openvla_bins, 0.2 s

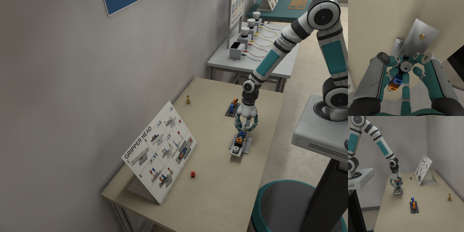R 381 65 1289, 0 86 51, 54 43 -72, 35, tips 0 -25 146, 24 -8 146, 15 21 146, -15 21 146, -25 -8 147. Base. Camera 1004, -9 -76 -64

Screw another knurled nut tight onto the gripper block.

128 128 128 128 127 128 56 128 128 128 128 128 128 128 128 128 128 128 128 128 128 128 128 128 128
